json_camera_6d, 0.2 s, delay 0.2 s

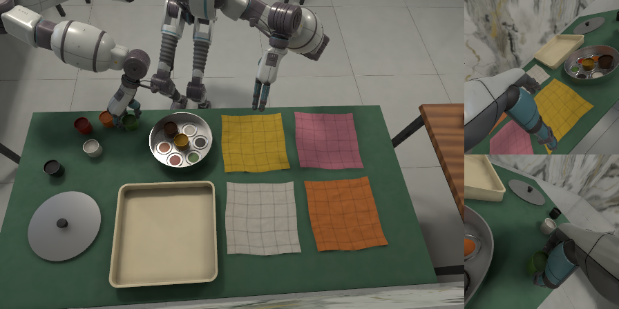R -414 -138 1155, -5 42 91, -76 57 -31, 31, tips 22 22 153, 22 92 155, 9 54 84. L 105 -232 1044, -5 42 90, 22 -88 42, 119, tips 21 13 152, 30 -130 154, 6 -130 154. Base. Camera 1850, 5 -42 -90
{"right": {"position": [-0.414, -0.138, 1.155], "rotation": [0.648, 0.704, -0.291, -0.760, 0.572, -0.308], "gripper": 0.031, "thumb": [0.022, 0.022, 0.153], "index": [0.022, 0.092, 0.155], "middle": [0.009, 0.054, 0.084]}, "left": {"position": [0.105, -0.232, 1.044], "rotation": [-0.974, -0.221, 0.046, 0.219, -0.879, 0.424], "gripper": 0.119, "thumb": [0.021, 0.013, 0.152], "index": [0.030, -0.130, 0.154], "middle": [0.006, -0.130, 0.154]}, "base": [0.000, 0.000, 0.000]}

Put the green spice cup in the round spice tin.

{"right": {"position": [-0.412, -0.148, 1.132], "rotation": [0.647, 0.704, -0.291, -0.760, 0.572, -0.308], "gripper": 0.016, "thumb": [0.022, 0.033, 0.151], "index": [0.023, 0.081, 0.153], "middle": [0.009, 0.055, 0.080]}, "left": {"position": [0.105, -0.232, 1.044], "rotation": [-0.974, -0.220, 0.045, 0.219, -0.879, 0.424], "gripper": 0.119, "thumb": [0.021, 0.013, 0.152], "index": [0.030, -0.130, 0.154], "middle": [0.006, -0.130, 0.154]}, "base": [0.000, 0.000, 0.000]}
